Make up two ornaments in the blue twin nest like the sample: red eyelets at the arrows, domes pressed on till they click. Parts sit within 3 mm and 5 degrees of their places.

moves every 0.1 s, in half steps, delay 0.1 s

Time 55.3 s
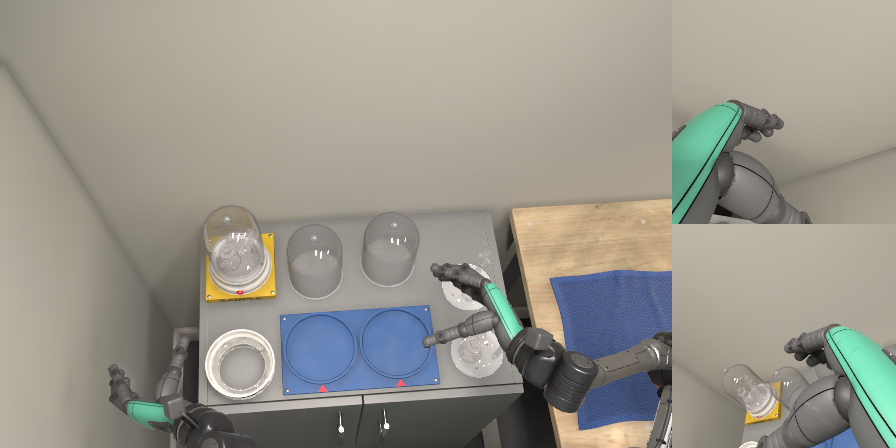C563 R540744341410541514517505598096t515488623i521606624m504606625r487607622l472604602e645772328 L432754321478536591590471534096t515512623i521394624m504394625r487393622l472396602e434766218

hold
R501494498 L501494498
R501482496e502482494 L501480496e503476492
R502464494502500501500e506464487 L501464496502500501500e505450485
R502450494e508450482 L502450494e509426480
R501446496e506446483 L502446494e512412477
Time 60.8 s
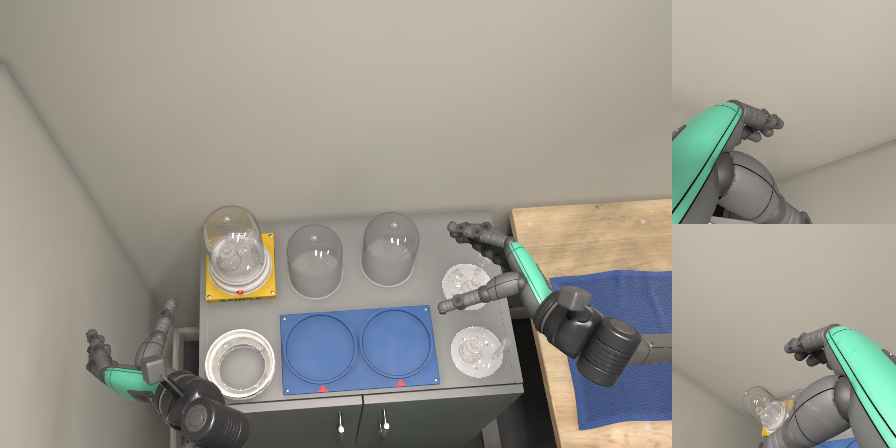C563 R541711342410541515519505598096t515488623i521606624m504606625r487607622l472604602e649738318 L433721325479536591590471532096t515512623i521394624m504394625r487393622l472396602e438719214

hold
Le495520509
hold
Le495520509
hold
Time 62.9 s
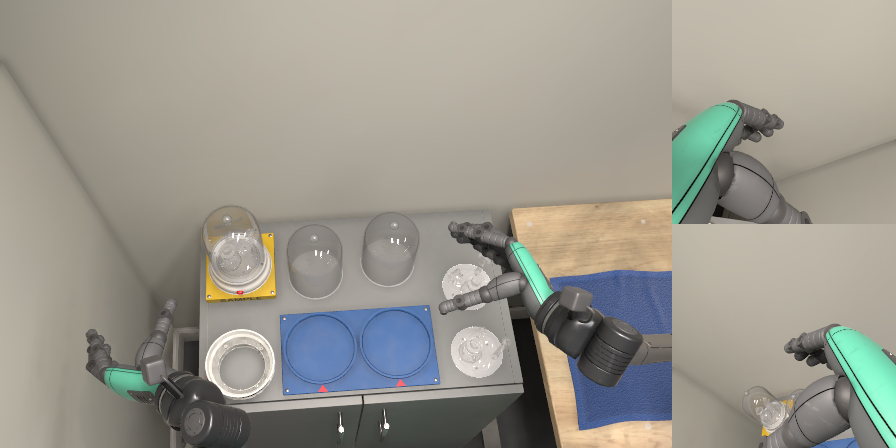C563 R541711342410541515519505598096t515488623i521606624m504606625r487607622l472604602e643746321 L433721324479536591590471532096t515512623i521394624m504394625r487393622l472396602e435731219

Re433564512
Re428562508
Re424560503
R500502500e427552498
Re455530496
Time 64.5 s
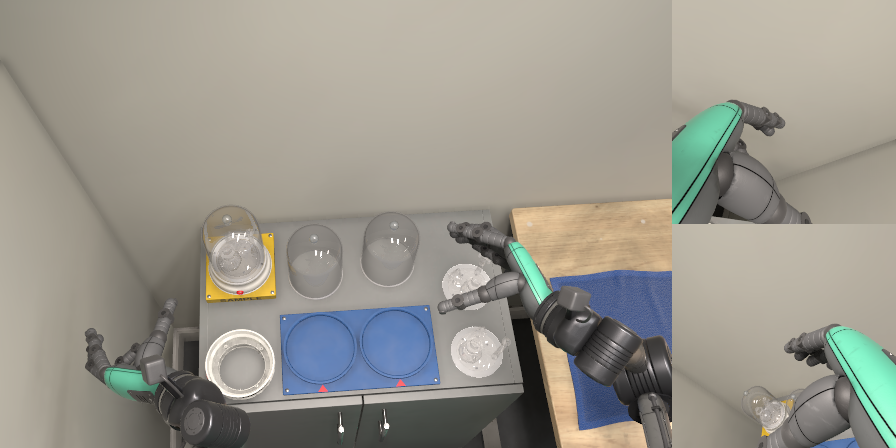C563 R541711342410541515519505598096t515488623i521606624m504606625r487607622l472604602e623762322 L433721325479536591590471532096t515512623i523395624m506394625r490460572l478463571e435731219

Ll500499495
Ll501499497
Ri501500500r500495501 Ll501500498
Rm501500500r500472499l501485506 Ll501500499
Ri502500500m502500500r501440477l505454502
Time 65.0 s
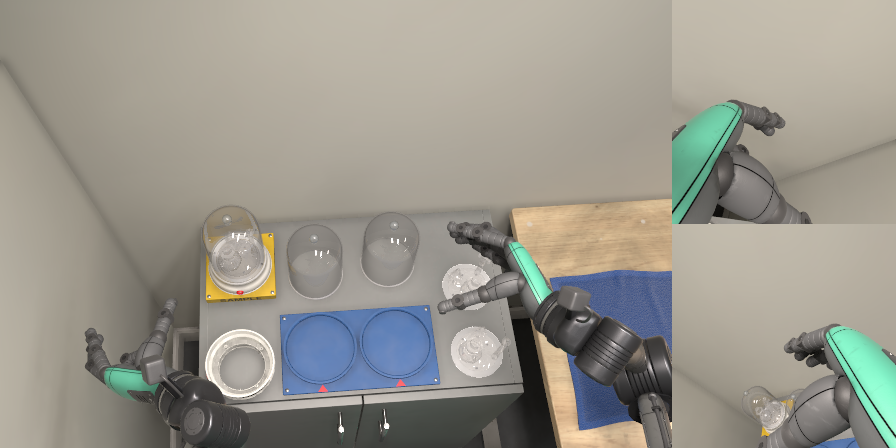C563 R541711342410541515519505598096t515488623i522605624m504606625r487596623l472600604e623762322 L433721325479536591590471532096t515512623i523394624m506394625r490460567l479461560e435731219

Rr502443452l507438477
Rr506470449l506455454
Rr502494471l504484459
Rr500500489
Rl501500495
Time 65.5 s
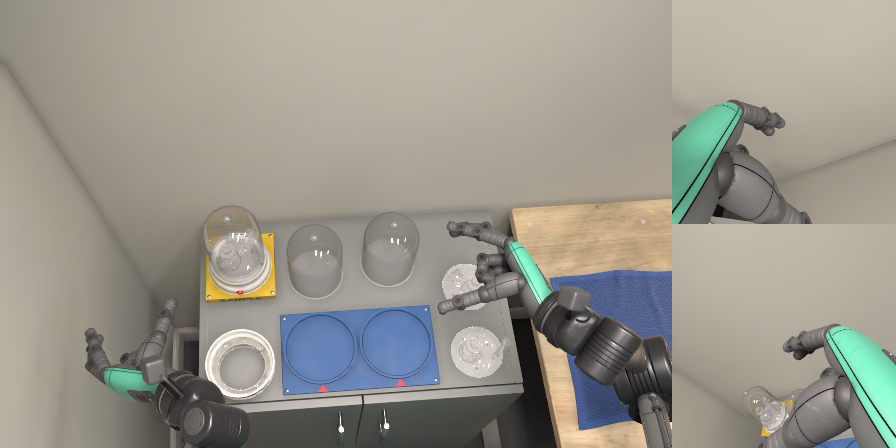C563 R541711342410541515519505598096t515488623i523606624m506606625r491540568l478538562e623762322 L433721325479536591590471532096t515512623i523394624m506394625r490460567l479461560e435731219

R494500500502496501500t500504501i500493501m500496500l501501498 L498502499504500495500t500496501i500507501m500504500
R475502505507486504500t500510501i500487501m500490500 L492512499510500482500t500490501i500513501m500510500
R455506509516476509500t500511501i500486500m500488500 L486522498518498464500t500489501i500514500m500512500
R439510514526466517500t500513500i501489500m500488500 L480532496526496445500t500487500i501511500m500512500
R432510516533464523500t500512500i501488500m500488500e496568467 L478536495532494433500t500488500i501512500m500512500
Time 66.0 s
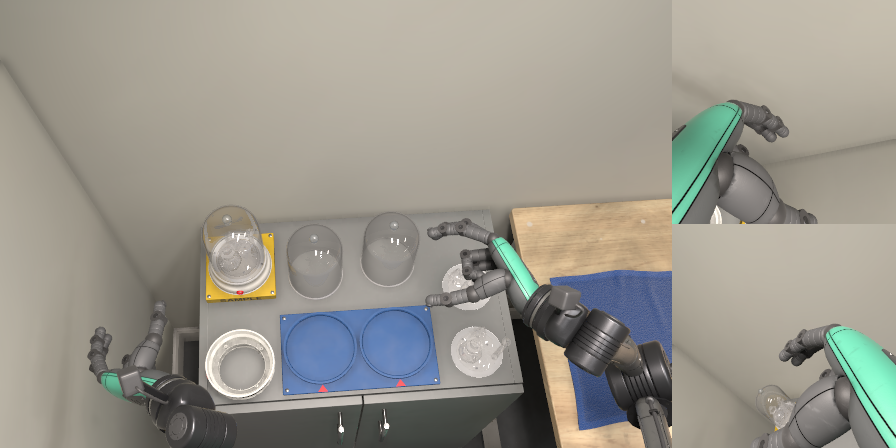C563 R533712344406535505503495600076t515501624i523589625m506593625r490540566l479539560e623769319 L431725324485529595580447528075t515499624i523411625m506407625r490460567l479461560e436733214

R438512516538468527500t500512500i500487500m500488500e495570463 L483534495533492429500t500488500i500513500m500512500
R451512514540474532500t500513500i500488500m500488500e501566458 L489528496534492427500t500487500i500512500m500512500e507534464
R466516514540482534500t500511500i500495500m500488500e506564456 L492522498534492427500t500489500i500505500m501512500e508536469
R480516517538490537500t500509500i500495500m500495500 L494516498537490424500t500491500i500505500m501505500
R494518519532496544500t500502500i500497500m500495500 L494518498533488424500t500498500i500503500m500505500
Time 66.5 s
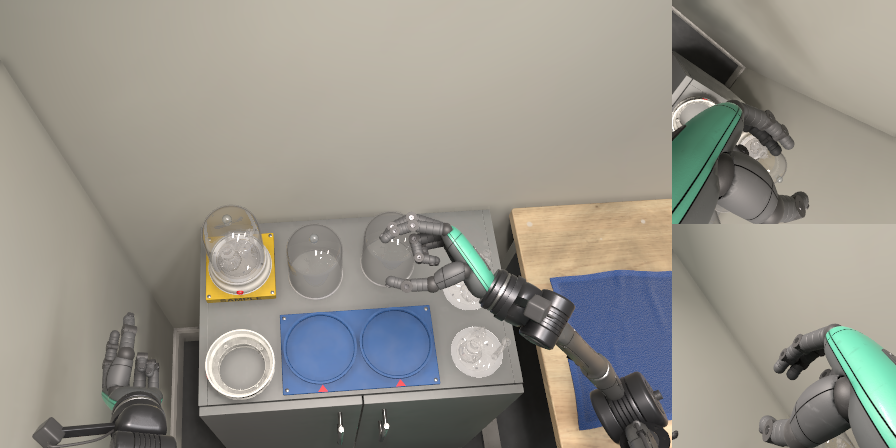C563 R521715347401510492489460591041t515519624i524574625m506575625r490540566l479539560e623785309 L428732324488505599527404508041t515481624i524426625m507425625r490460567l479461560e438741204

R511516518519498552500t500503500 L494512498531488428500t500497500
R530512518496496560500t500509498i499495499m500494498r500500499l500500499 L496506499531490428500t500492498i499505499m500506498r500499499l500500499
R546508515479490567500t499500500i499500500m501499500r499500500l500500499 L496502499531490428500t499500500i499500500m500501500l500499500
R553506511469480566500t500499500i500501500l500499500 L494500500531490428500t500501500i500499500l501500500
R555506505467472563500t500497501 L494498500530490428500l500500501e511518478
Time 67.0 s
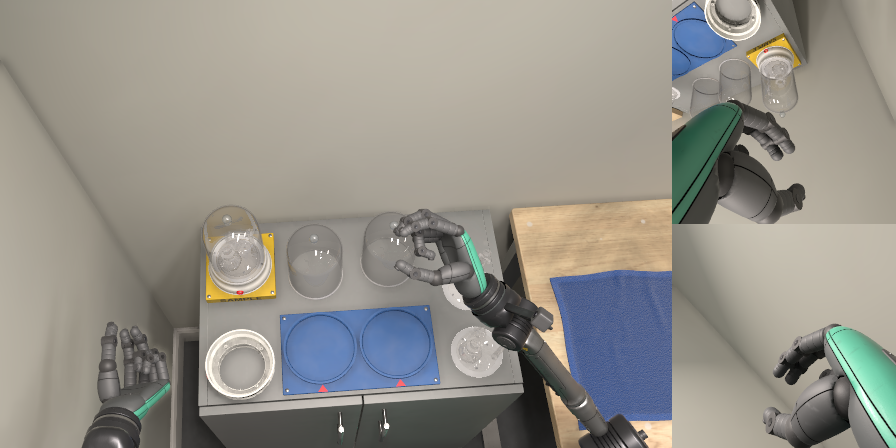C563 R529716350410458487504463593035t515522624i523571625m507572625r490540566l479539559e621798294 L426733324475488596463409479035t515478624i523429625m506428625r490460566l479461559e441749198

R556508501467464559500 L493496502530492426500
R556510501465458556500 L492496504528492425500
R553510506464454554500l500501500 L489492503528492427500
R548506513460454552500 L489492503528494427500l501500500
R543506522457452549500 L487494502528496425500
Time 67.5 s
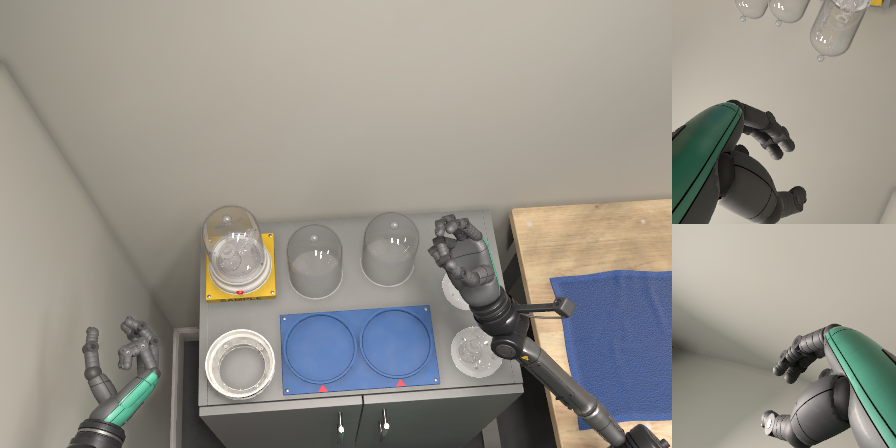C563 R545716352449416482479492597036t515521625i524572625m507572625r490540566l478539560e632797293 L423731324458487590419460456035t515479624i524428625m506428625r490460566l478461560e443754195

R541508528456452547500 L484496503528496425500
R540510534454452546500 L482496505526498424500
R537514535454454546500 L484496505526500424500
R534518538456454547500e497508489 L481498507526500424500
R532522538455454549500e495508488 L480502508524502426500
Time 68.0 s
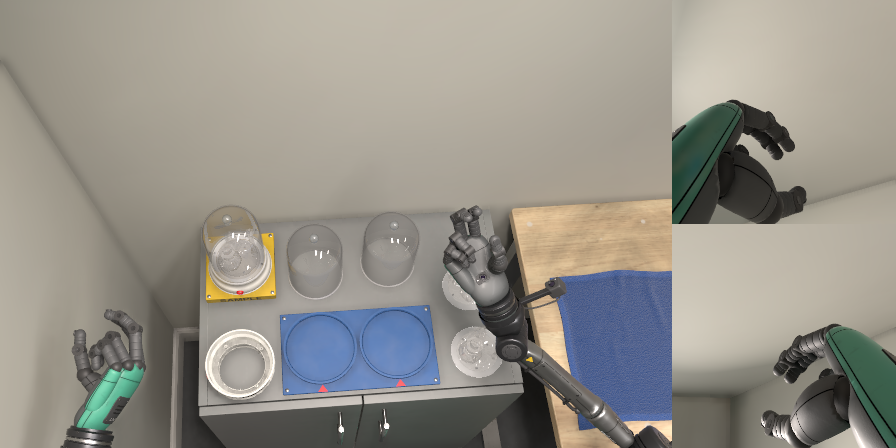C563 R556719361492401509439512578036t515521625i524572625m507572625r490540566l478539560e634797291 L417731325450498586418531453036t515479624i524428625m506428625r490460566l479461560e445764197

R530526539455454549500e496508486 L482504511524504426500
R526530538455456549500e496510486 L482506511524506424500
R522534536454456551500 L483510513524506424500
R518538535456456553500 L482514517522506425500
R512542533456458553500 L483516520522508425500
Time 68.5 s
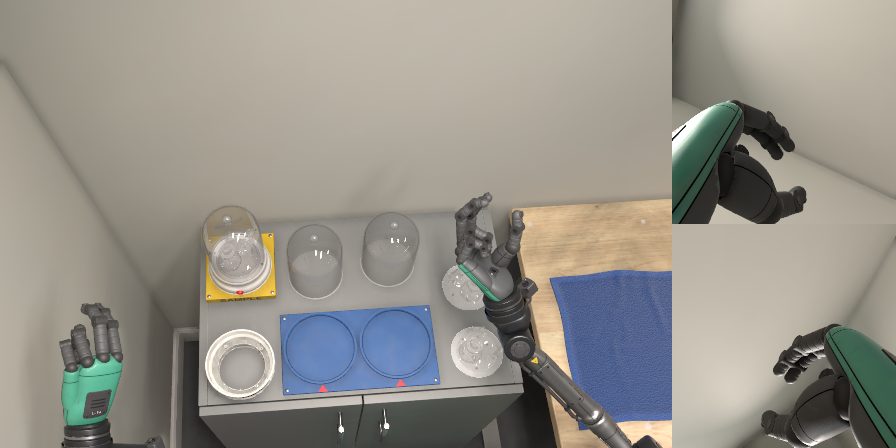C563 R563727372520414547411505546036t515521625i524572625m507572625r490540566l478539560e633799288 L413734329456511589453582467036t515479624i524428625m506428625r490460566l479461560e449775203

R511544533456460551500 L484520522523510423500
R505546529456460553500 L485524527523510423500
R503546524457460556500 L485528529520510424500
R498550520457460556500 L485532533518510424500
R496548518457462556500 L487538536518510424500
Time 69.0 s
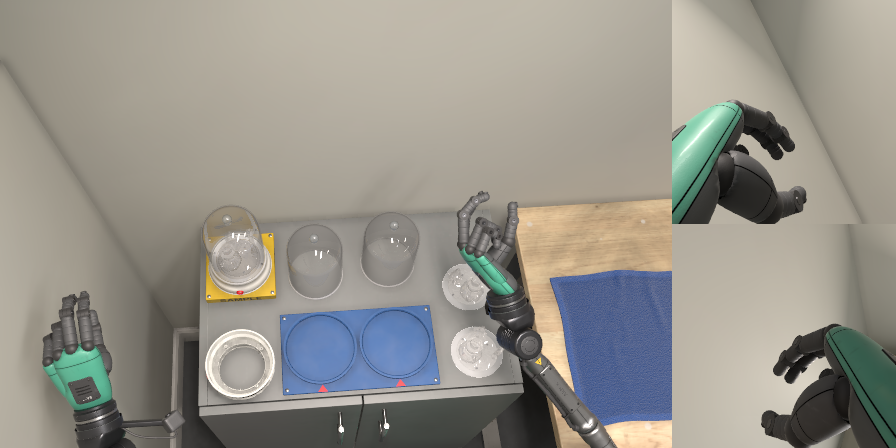C563 R565742381528459587407466514036t515521625i524572625m507572625r490540566l478539560e629804282 L410742337477518596523596488036t515479624i524428625m506428625r490460566l479461560e457789217

R491548514457464556500 L490542539516508423500
R488546511455466555500 L493544542516508423500
R486548506455466555500 L499546544516508423500
R484544503456466557500 L504552547514510423500
R482542498456466559500 L511554552512510422500e553524565
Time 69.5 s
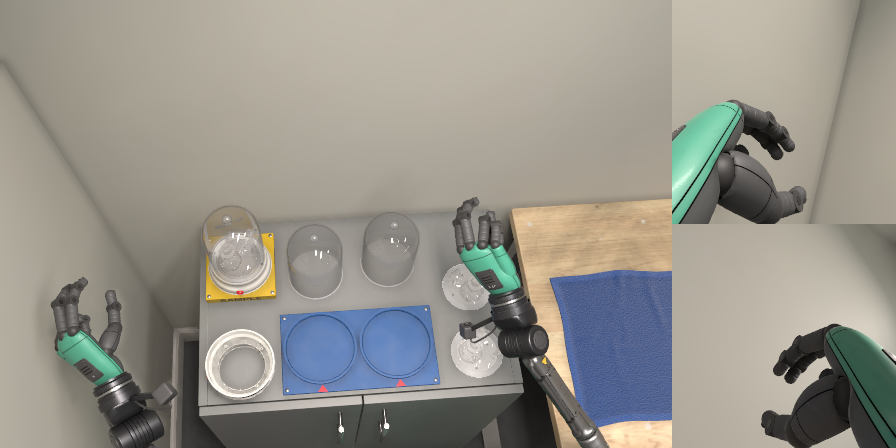C563 R561756385506507600431428509036t515521625i524572625m507572625r490540566l478539560e627805279 L409754348496513599580559496036t515479624i524428625m506428625r490460566l479461560e468799233

R477538493454466557500 L518556556512508422500e559520571
R476536490454468557500 L527560559509506421500e569516574
R476532488454470557500 L537568562501506425500e563506571
R476530484452470558500 L544578565492508434500e537498550
R475524479452470558500 L542590558478512451500e508492528
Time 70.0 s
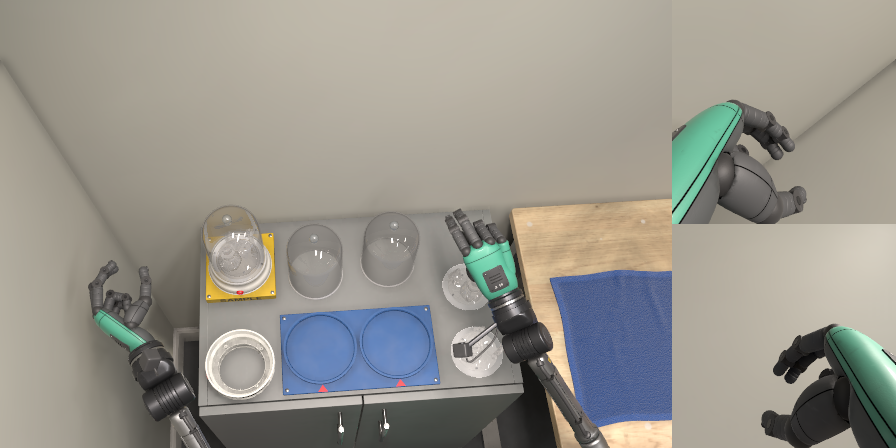C563 R554767381465539585471409530036t515521625i524572625m507572625r490540566l478539560e629806277 L418771364509506599600495492036t515479624i524428625m506428625r490460566l479461560e483801250

R474520477453472556500 L537600541460516475500e479488506
R474514475453472556500 L533600523450524499500e457484490
R477510474450472558500 L529598509450532513500
R479506472450472558500 L529592501452538520500
R479502472451472556500 L532586493455542521500
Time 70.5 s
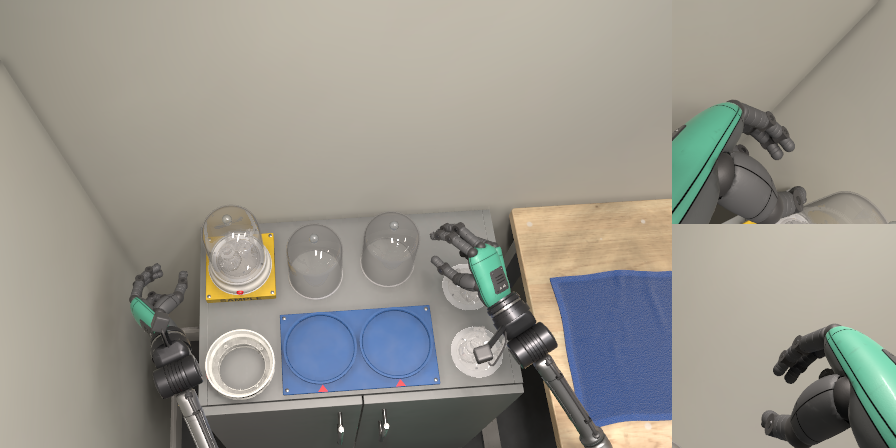C563 R546771373425541551504425566036t515521625i524572625m507572625r490540566l478539560e631806276 L428798370529544585596485475036t515479624i524428625m506428625r490460566l479461560e473797248

R483500474454474552500 L535578488460548521500
R487496475458478545500 L540570486465552518500
R492494480465482537500 L542562482469556517500
R494494486474486528500e514496502 L543554476476558515500
R497498491484490518500 L542546474483558513500
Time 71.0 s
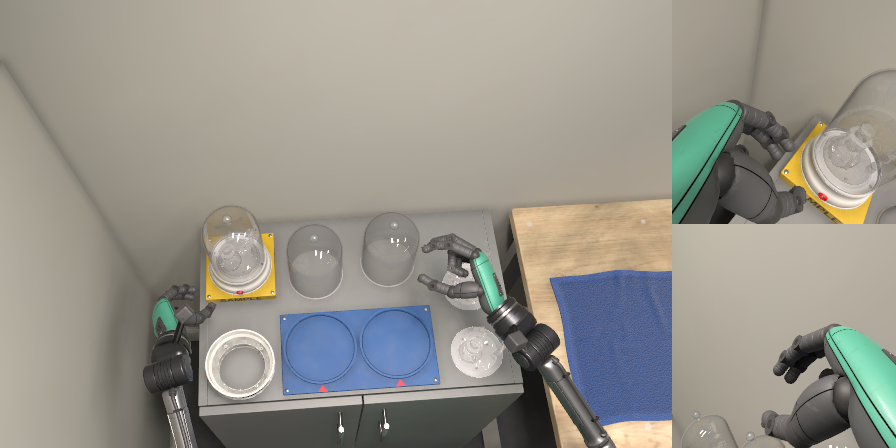C563 R542769367405521524513456589036t515521625i524572625m507572625r490540566l478539560e633805275 L439818364551571547577486437036t515479624i524428625m506428625r490460566l479461560e463791246

R499498496493496508500 L537534476490552512500
L529522482495542509500
L521514486498532508500
L516510490499522504500
hold
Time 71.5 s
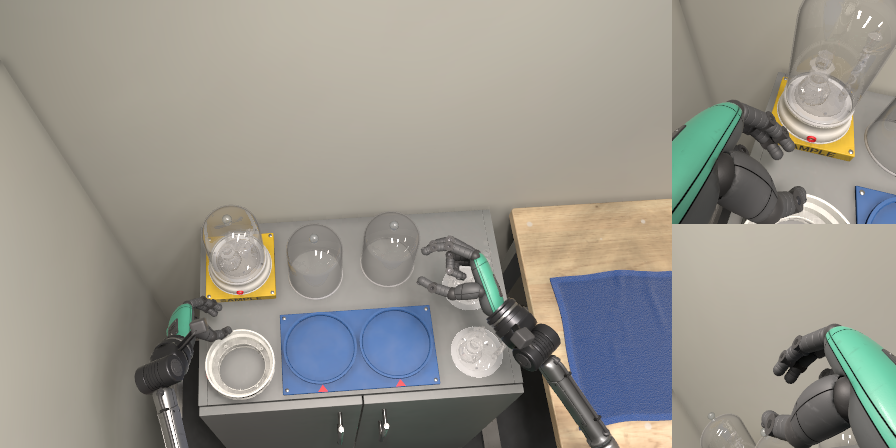C563 R541769366404518522513459590036t515521625i524572625m507572625r490540566l478539560e634805275 L446824358558577525553487416036t515479624i524428625m506428625r490460566l479461560e460789246

R500500500 L503500499
L500498500500500500500
hold
L499506496t500496500i500504500m500505500
L502522488
L505536483t500496500i500504500m500505500
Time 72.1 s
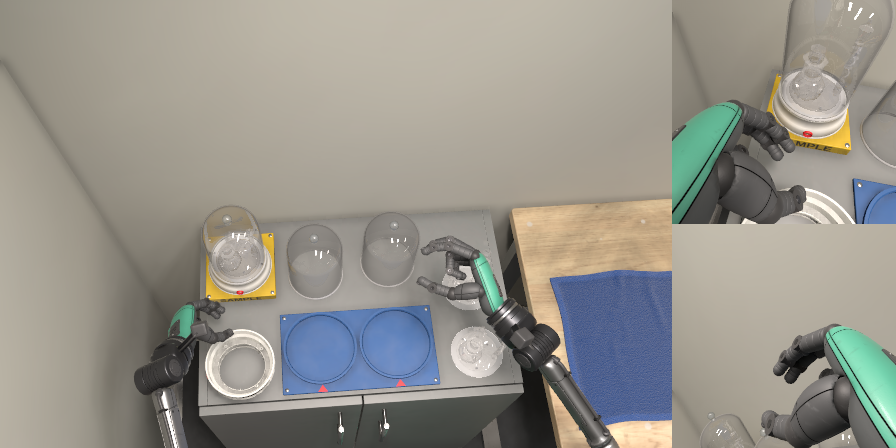C563 R541769366404518522513459590036t515521625i524572625m507572625r490540566l478539560e634805275 L447826357559577523551487415029t515476624i524431625m506432625r490460566l479461560e461789246

L507540485t500499500i500501500m500501500
L507538492t501482495i499509498m500509497r500500499l500500498
L505532497t500498500i500501500m500501500r500500501l500500499
L504524501t501488497i499506499m500506498r500500499l500500499
Lt499508502i501497501m500496501r500500501l500500501
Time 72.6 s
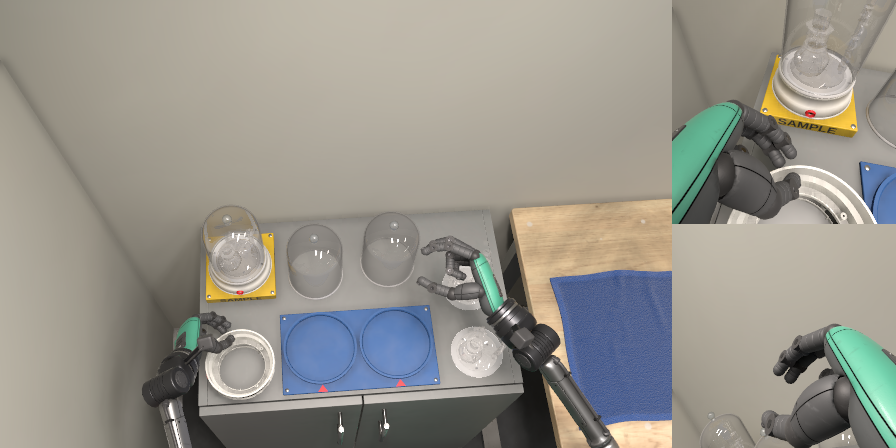C563 R541769366404519522513459590036t515521625i524572625m507572625r490540566l478539560e634805275 L449835355559577523550487415014t516466622i523436625m506437624r490460566l479461559e463792244

Lm500496501
Lt499508502
hold
Lt500496500i500504500m500504500
Lt500495500m500505500
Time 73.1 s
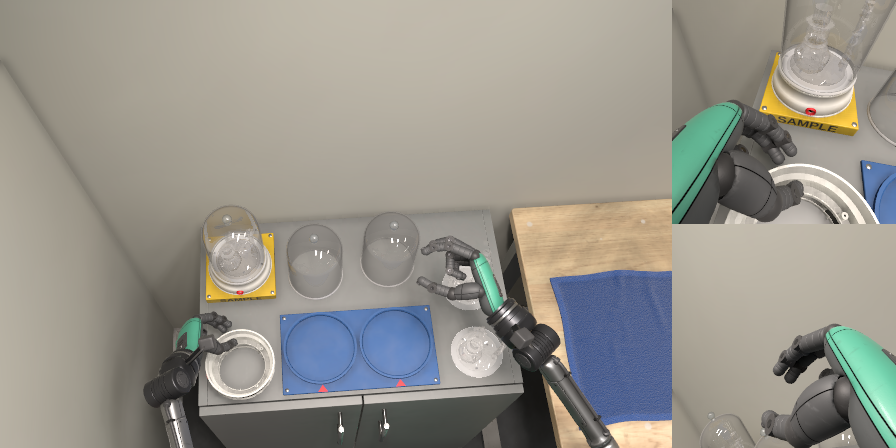C563 R541769366404518522513459590036t515521625i524572625m507572625r490540566l478539560e634805275 L449836355559577523551487415023t515472624i524434625m506434625r490460566l478461560e463792244

Li500505500m500505500
Lt500497500i500505500m500505500
Lt500497500i500505500m500505500
Lt500497500i500505500m500505500
Lt500497500i500505500m500505500
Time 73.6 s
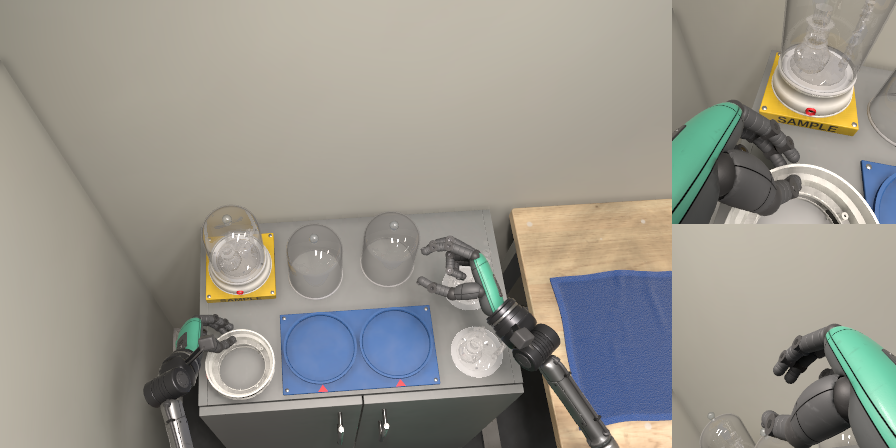C563 R541769366404518522513459590036t515521625i524572625m507572625r490540566l478539560e634805275 L449836355559577523551487415007t515466624i524443625m506443625r490460566l478461560e463792244

Lt500497500i500505500m500505500
Lt500496500i500505500m500505500
Lt500496500
L500490500t500499500i499501499m500501499
R498500499 L501468498t501488495i498506497m499506496r500500499l501500499
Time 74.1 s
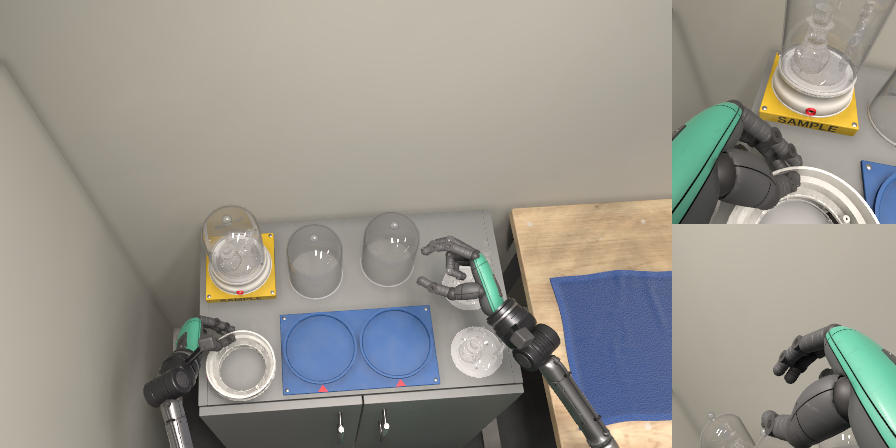C563 R541769366404518522513459590036t515521625i524572625m507572625r490540566l478539560e634805275 L449835355559577523550487415000t515463625i524449626m506448626r490460566l478461560e463792244

L504446499497498497500t503473487i496513494m499513492r500500497l501500497
R498500499 L515436499491496489500t506462478i495518491m498519488
R498500499 L529440501488494479500r500500497l501500497
R497500501 L537458501484490472500i495518491m497519488r500500497
L542476501481490469500r500500497l500500498
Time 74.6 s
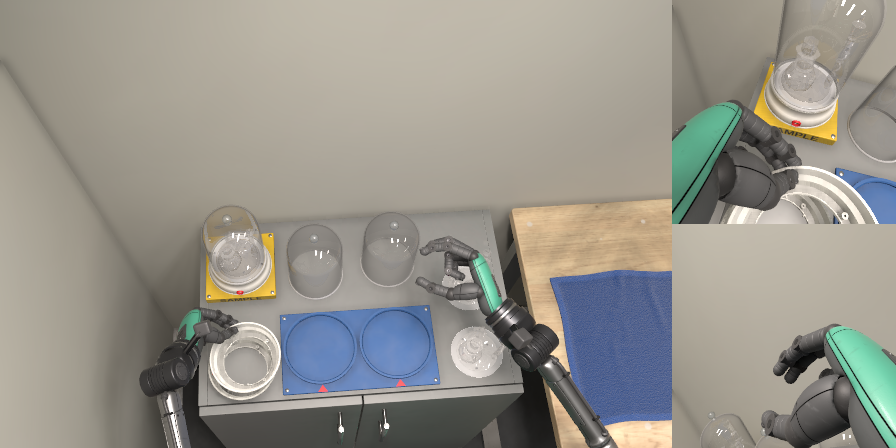C563 R541769366404518522513459590036t515521625i524572625m507572625r490540566l478539560e633805275 L454821355567571521553474419000t515460623i524450625m506449625r490460562l479461556e461790245

R497498501 L544484501479490468500t506465480r500500497l500500498
L544486501479490468500
R498500499 L542486499481488469500r500499497l500499498
R498500499 L544486499481488469500
R496500499 L544486499481490469500
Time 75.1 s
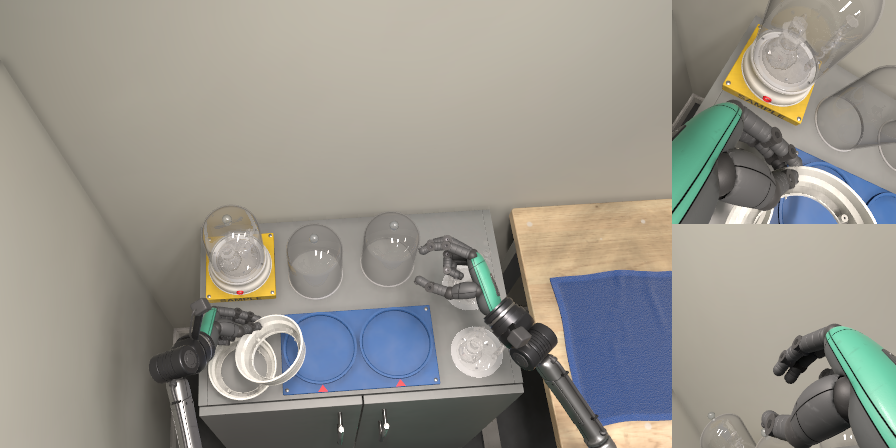C563 R540769366404519522513459590036t515521625i524572625m507572625r490540566l478539560e633805275 L466817355583553518549445432000t515460623i524451625m506449625r490459558l479460553e463790249

R496500501 L544486501478490470500r500499498l500499498
L542486501478490470500
R497500501 L542486499481488469500
L544488499481488469500r499498499
R496500499 L544488499481490469500
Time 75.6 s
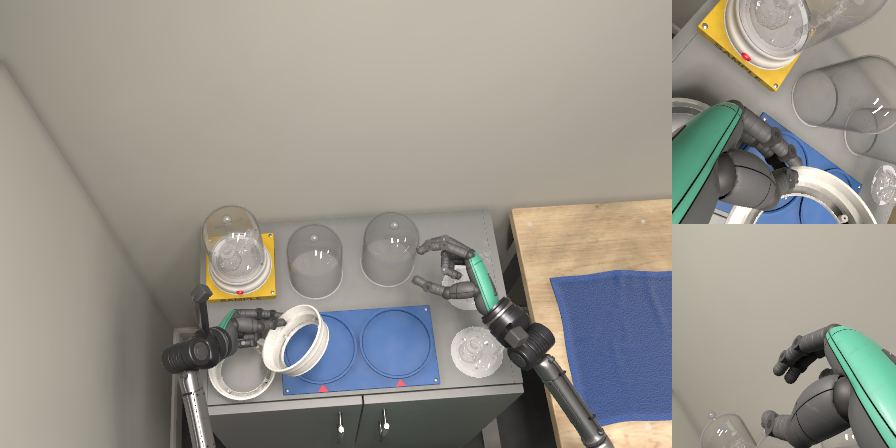C563 R539770367404518522513459590036t515521625i524572625m507572625r490540566l478539560e632806275 L477813355592533519538424447000t515460623i524451625m506449625r490458556l478459551e466791252

L544486499481490469500
R497500501 L544486499479488468500
R497500501 L545486498479488468500
R497500501 L545486498481490469500
R497500501 L547488498481490469500
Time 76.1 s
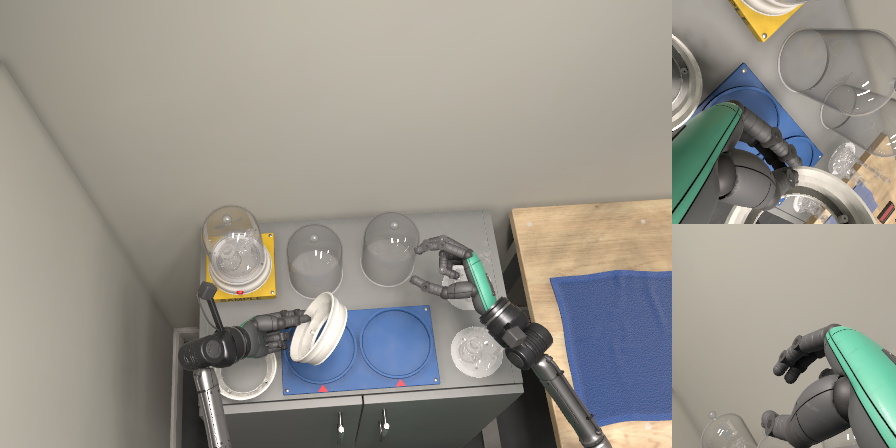C563 R538770367404519522513459590036t515521625i524572625m507572625r490540566l478539560e631806276 L490808355596508526516407468000t515460623i524451625m506449625r490457556l478459551e472795253

L547486498481488469500
R498500499 L547486498481488469500
R496498499 L545486498481490469500
L545486498481490469500
R497500501 L547486496481490469500
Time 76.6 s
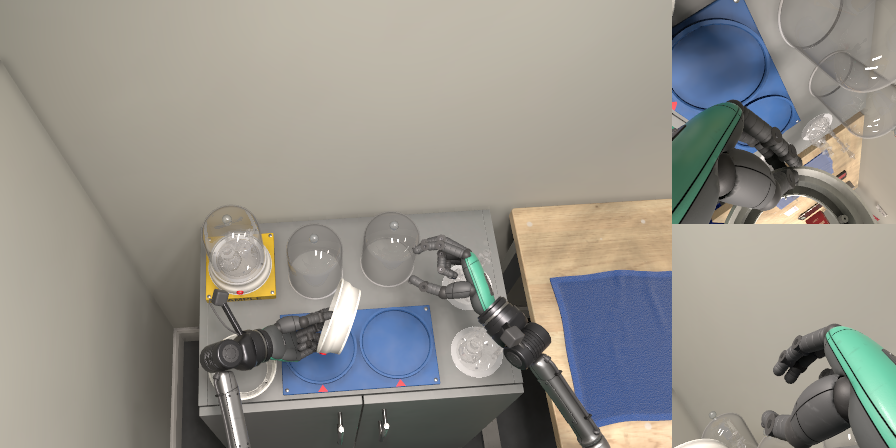C563 R538770367404518522513459590036t515521625i524572625m507572625r490540566l478539560e630806276 L502804356592487537492401486000t515460623i524451625m506449625r490457556l478459551e479799253

L547486498481488469500
R498500499 L547486498481488469500
L547486496481490469500e516512484
L547486496481490469500e505510478
R498500499 L547486496479488468500e501510477
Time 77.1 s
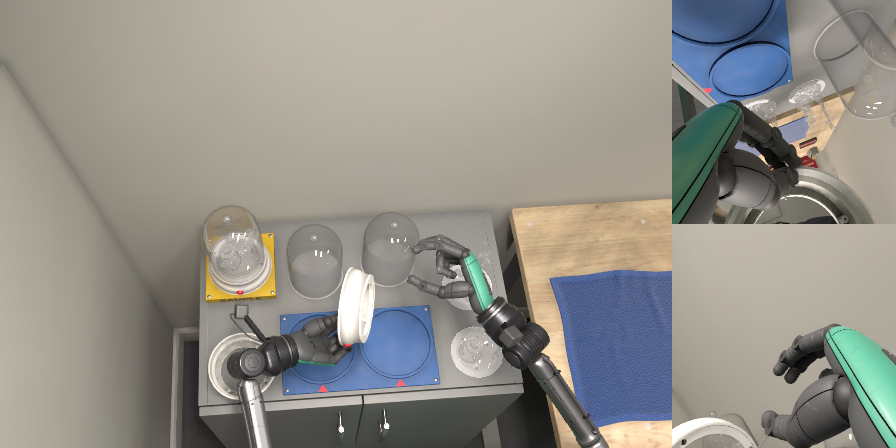C563 R537770367404518522513459590036t515521625i524572625m507572625r490540566l478539560e630806276 L514800356581470550465406501000t515460623i524450625m506449625r490457556l478459551e485803249

L549486497479488468500e515512480
L549484497481490469500e517512480
R500498500 L549484497481490469500e515510480
L549484497481488469500e507510477
R497498501 L545482498483488469500e505508478
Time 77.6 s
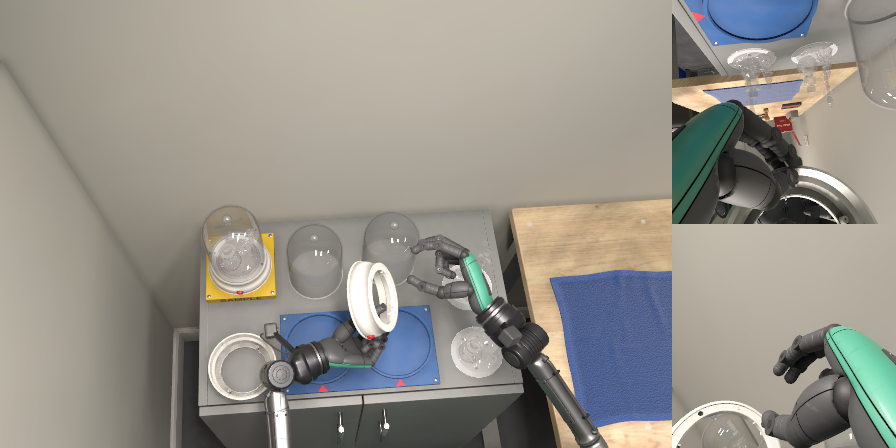C563 R537770367404518522513459590036t515521625i524572625m507572625r490540566l478539560e629806276 L527795356564460565439421511000t515460623i524450625m506449625r490457556l478459551e489806243

L541486496483490474500e508508482
R498500499 L532488498486494479500e506504487
L523492499490496484500e499502491
R498500499 L513496500e496500494
L506498500499498497500e497500497
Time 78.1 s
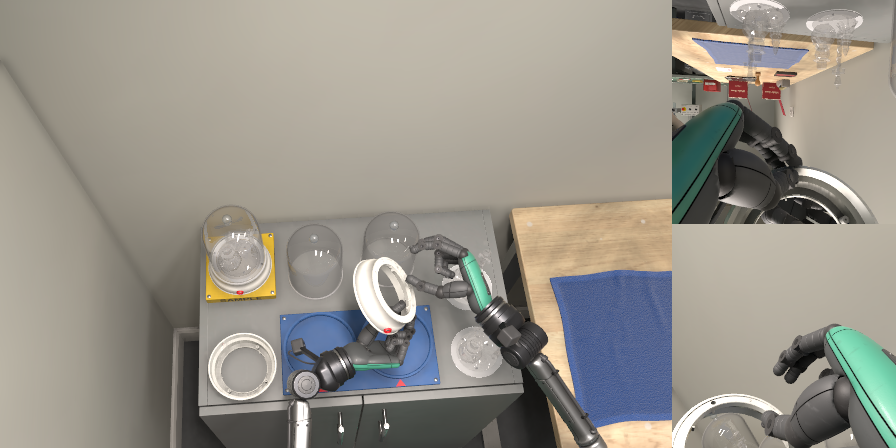C563 R537770367404518522513459590036t515521625i524572625m507572625r490540566l478539560e629806276 L534793356553457574426434515000t515460623i524450625m506449625r490457556l478459551e489807240

L500498500
hold
hold
R484498499501498498500t500505500i500496500m500495500
R466498500502498494500
R456498501502498494500t500501500i500501500m500499500
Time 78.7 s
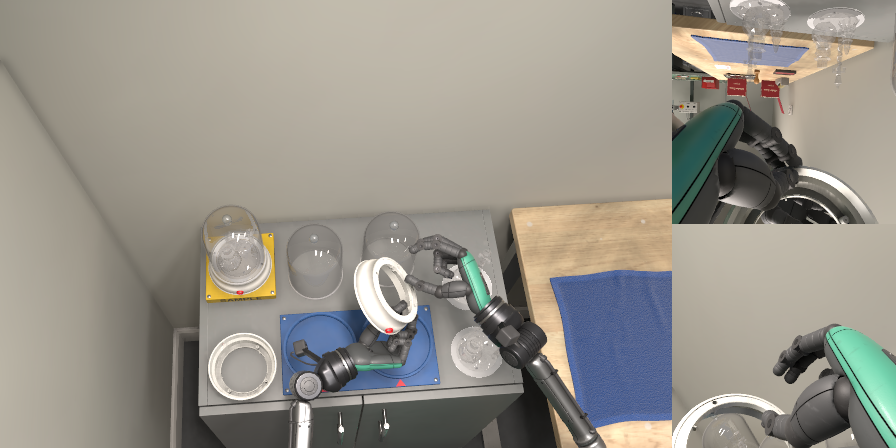C563 R534770367404519521512459590031t515524625i524570625m507570625r490540566l478539560e626806277 L534793356552457574426435515000t515460623i524450625m506449625r490457556l478459551e489807240

R457500503502498494500t501511497i500496499m499495498r500501499l501500499
R463502505t500501500i500498500m500499500r501500500l501500500
R469504505t500509498i500496499m500495499r500500499l500500499
R473504504t501518494i499491498m500491497r500500497l500500497
R478504503t500496501i500501501m500502501r500500501l500499500
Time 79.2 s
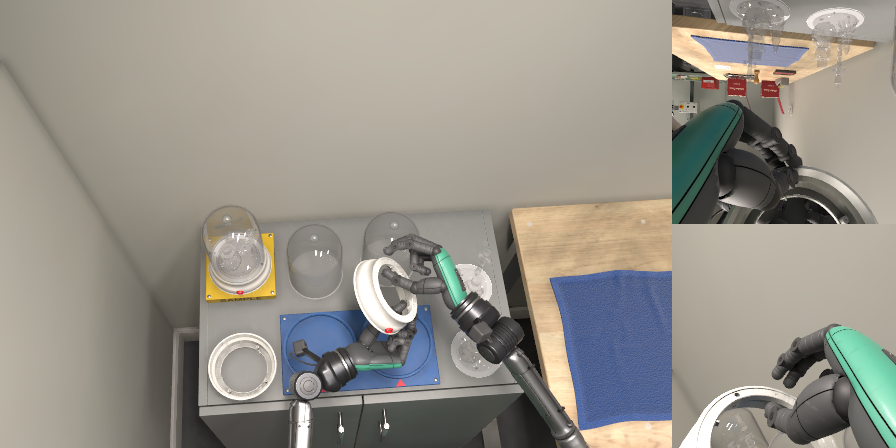C563 R524771368405522521509457590017t515533623i524566624m506564624r490540565l479539559e618806280 L534793356552457574426435515000t515460623i524450625m506449625r490457556l478459551e489807240

R487502502r500500502l500500501
Rt500487503m500506502r500500502
Rt500495501m500502500
Rt500499500
Rt500506500i500496500m500496500
